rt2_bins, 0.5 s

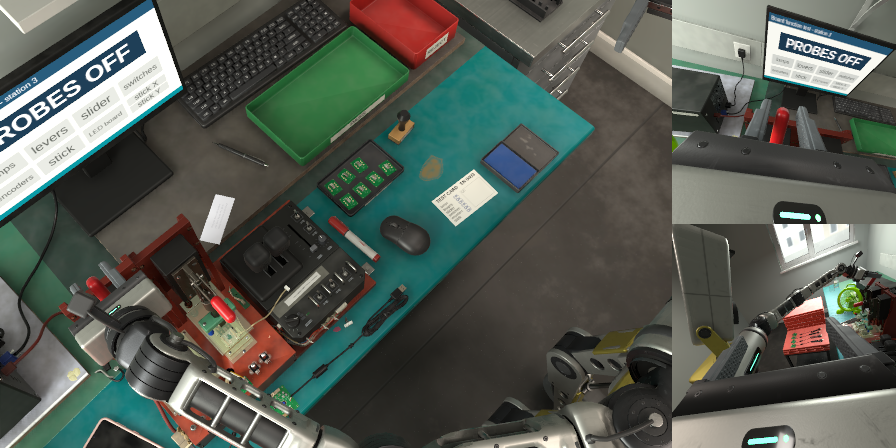R 309 -108 1373, -23 97 -10, 97 22 -14, 110. L 666 575 1173, 90 -1 -44, -1 -100 0, 36. Camera 222 544 1997, 31 -29 -91, -69 -72 0

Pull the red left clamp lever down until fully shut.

0 128 128 128 128 128 128 0 131 128 127 128 128 128 255
